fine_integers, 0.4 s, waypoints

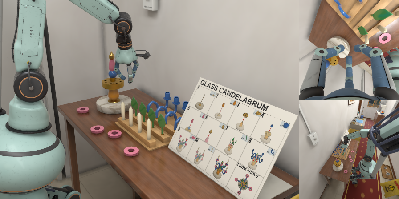R 357 -97 213, 21 15 -97, -98 -1 -21, 28, tips 0 -22 147, 19 11 146, -19 11 146. Base. Camera -538 -1146 669, 65 66 -38, 71 -70 -1
35705,-9719,21265,-20713,20137,-674,2794,0,-2240,14668,1881,1098,14616,-1872,1104,14637,0,0,0

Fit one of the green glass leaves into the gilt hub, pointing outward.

34434,-14338,16675,-14766,23975,238,2888,0,-2250,14648,1925,1137,14636,-1917,1140,14658,-20,-11,-2
